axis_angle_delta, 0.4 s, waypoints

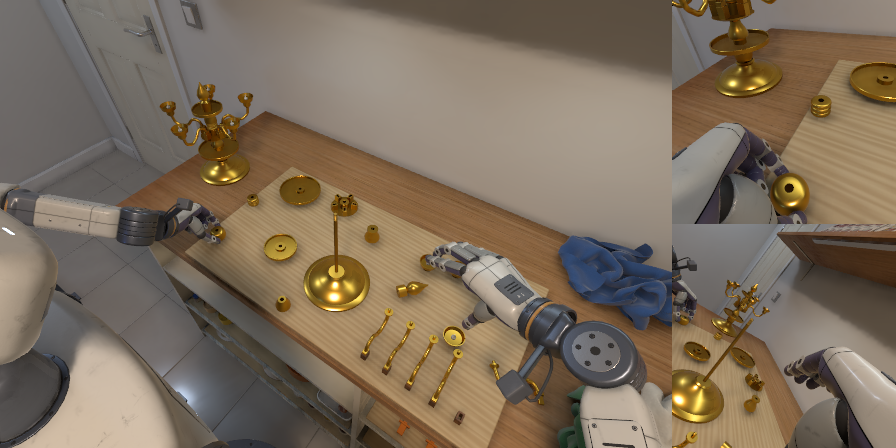R 497 -245 1090, 22 49 -84, 34 77 54, 96, tips 15 -12 123, 21 106 124, 4 106 125, -13 107 122, -28 104 102. L 450 335 891, 36 -36 -86, -71 -70 0, 19, tips 15 -23 124, 15 -71 125, 7 -44 67, -9 -40 59, -21 -40 54. Base. Camera 131 -288 1603, 54 40 -74, 59 -81 -1

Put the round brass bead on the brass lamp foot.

right position: 0.0 0.0 0.0; thumb: 0.0 0.0 0.0
left position: 0.3 -1.7 3.7; rotation: -0.03 0.06 -1.00 2.5; gripper: 0.5; thumb: 0.1 -1.4 -0.3; index: 0.2 1.5 -0.4; middle: 0.0 0.0 -0.3; ring: -0.1 -0.1 -0.2; little: 0.0 -0.1 -0.2
base: 0.0 0.0 0.0
